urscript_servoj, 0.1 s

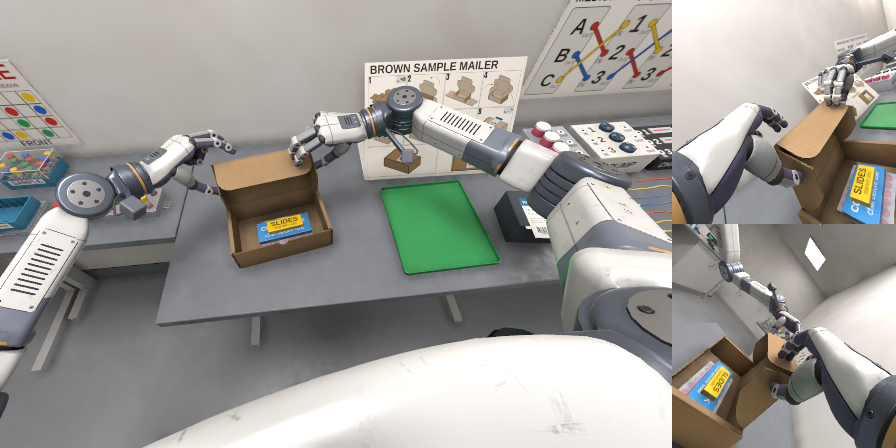R joints 57 47 -62 82 144 -56 -96, 575 -112 192, 18 64 -74, -13 77 63, 42, tips 15 18 124, 23 73 125, 6 77 125, -10 40 64, -22 40 57. L joints 38 38 -39 96 95 -36 -28, 604 65 198, 20 -65 -74, -56 54 -63, 74, tips 14 1 124, 23 -88 125, 7 -89 125, -10 -40 66, -22 -39 59. Torso joints 712. Base. Head -19 55. Camera 119 -23 613, 55 -18 -82, -32 -95 0
servoj([0.9934, 0.8206, -1.0897, 1.4357, 2.5110, -0.9845, -1.6752]) # right
rq_move(144) # right
set_thumb([0.015, 0.018, 0.124]) # right
set_index([0.023, 0.073, 0.125]) # right
set_middle([0.006, 0.077, 0.125]) # right
set_ring([-0.010, 0.040, 0.064]) # right
set_little([-0.022, 0.040, 0.057]) # right
servoj([0.6658, 0.6551, -0.6737, 1.6784, 1.6607, -0.6266, -0.4877]) # left
rq_move(58) # left
set_thumb([0.014, 0.001, 0.124]) # left
set_index([0.023, -0.088, 0.125]) # left
set_middle([0.007, -0.089, 0.125]) # left
set_ring([-0.010, -0.040, 0.066]) # left
set_little([-0.022, -0.039, 0.059]) # left
set_torso([0.712])
set_base([0.000, 0.000, 0.0000])
set_head([-0.3230, 0.9574])

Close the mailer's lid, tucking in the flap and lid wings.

servoj([0.9633, 0.8047, -1.0490, 1.4252, 2.5084, -1.0027, -1.6901]) # right
rq_move(187) # right
set_thumb([0.015, 0.025, 0.124]) # right
set_middle([0.006, 0.072, 0.124]) # right
set_ring([-0.010, 0.041, 0.063]) # right
set_little([-0.021, 0.040, 0.056]) # right
servoj([0.7735, 0.6746, -0.7724, 1.6806, 1.5003, -0.6905, -0.2050]) # left
rq_move(93) # left
set_thumb([0.015, -0.009, 0.125]) # left
set_index([0.023, -0.086, 0.125]) # left
set_middle([0.007, -0.085, 0.125]) # left
set_ring([-0.010, -0.040, 0.063]) # left
set_little([-0.021, -0.039, 0.056]) # left
set_torso([0.711])
